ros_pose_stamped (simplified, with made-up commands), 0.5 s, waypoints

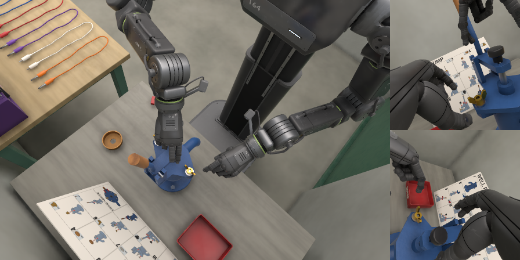R 448 -2 335, 0 0 -100, 70 71 0, 81, tips 13 -9 104, 19 88 104, 5 80 106, -8 34 55, -18 33 50. L 403 99 273, 34 -37 -86, -93 1 -37, 29, tips 12 -11 104, 12 -68 105, 5 -37 62, -8 -34 56, -18 -33 50. Base. Camera 616 144 962, -34 -20 -92, -68 73 9
right_pose: {position: {x: 0.4481, y: -0.0025, z: 0.3351}, orientation: {x: -0.378, y: -0.926, z: 0.000, w: 0.002}}
right_gripper: {position: 0.0806}
right_thumb: {thumb_x: 0.0128, thumb_y: -0.0094, thumb_z: 0.1036}
right_index: {index_x: 0.0187, index_y: 0.0882, index_z: 0.1044}
right_middle: {middle_x: 0.0048, middle_y: 0.0801, middle_z: 0.1063}
right_ring: {ring_x: -0.0085, ring_y: 0.0336, ring_z: 0.0555}
right_little: {little_x: -0.0182, little_y: 0.0325, little_z: 0.0503}
left_pose: {position: {x: 0.4031, y: 0.0993, z: 0.2729}, orientation: {x: 0.652, y: -0.711, z: 0.263, w: 0.001}}
left_gripper: {position: 0.0287}
left_thumb: {thumb_x: 0.0125, thumb_y: -0.0109, thumb_z: 0.1044}
left_index: {index_x: 0.0121, index_y: -0.0678, index_z: 0.1053}
left_middle: {middle_x: 0.0051, middle_y: -0.0366, middle_z: 0.0625}
left_ring: {ring_x: -0.0084, ring_y: -0.0337, ring_z: 0.0557}
left_little: {little_x: -0.0176, little_y: -0.0330, little_z: 0.0499}
base: {forward: 0.0000, left: 0.0000, turn_left: 0.000}

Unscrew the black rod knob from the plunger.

right_pose: {position: {x: 0.4478, y: -0.0026, z: 0.3324}, orientation: {x: -0.378, y: -0.926, z: 0.001, w: 0.002}}
right_gripper: {position: 0.0654}
right_thumb: {thumb_x: 0.0128, thumb_y: -0.0001, thumb_z: 0.1044}
right_index: {index_x: 0.0197, index_y: 0.0749, index_z: 0.1054}
right_middle: {middle_x: 0.0054, middle_y: 0.0758, middle_z: 0.1051}
right_ring: {ring_x: -0.0085, ring_y: 0.0337, ring_z: 0.0555}
right_little: {little_x: -0.0180, little_y: 0.0325, little_z: 0.0503}
left_pose: {position: {x: 0.4031, y: 0.0996, z: 0.2729}, orientation: {x: 0.652, y: -0.711, z: 0.263, w: 0.000}}
left_gripper: {position: 0.0289}
left_thumb: {thumb_x: 0.0124, thumb_y: -0.0111, thumb_z: 0.1044}
left_index: {index_x: 0.0121, index_y: -0.0677, index_z: 0.1053}
left_middle: {middle_x: 0.0052, middle_y: -0.0366, middle_z: 0.0626}
left_ring: {ring_x: -0.0085, ring_y: -0.0338, ring_z: 0.0552}
left_little: {little_x: -0.0174, little_y: -0.0331, little_z: 0.0500}
base: {forward: 0.0000, left: -0.0001, turn_left: 0.000}
